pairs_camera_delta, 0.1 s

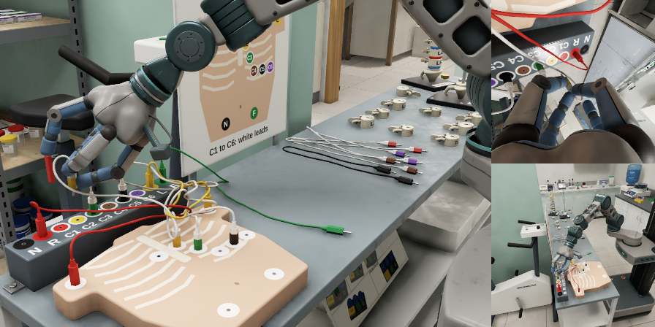R -264 2 793, -73 65 22, -69 -66 -31, 49, tips 0 -28 162, 10 0 155, 0 41 158, -10 0 154. Base. Camera 459, 0 -92 -39

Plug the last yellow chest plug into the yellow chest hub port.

position x=+0 y=+6 z=+2 rotation rx=+0.0 ry=+0.2 rz=-0.5 grip=-1 thumb thumb_x=+0 thumb_y=+2 thumb_z=+0 index index_x=-10 index_y=+0 index_z=-6 middle middle_x=+0 middle_y=+1 middle_z=+0 ring ring_x=+10 ring_y=+0 ring_z=-6 | base forward=+0 left=+0 turn_left=+0.0
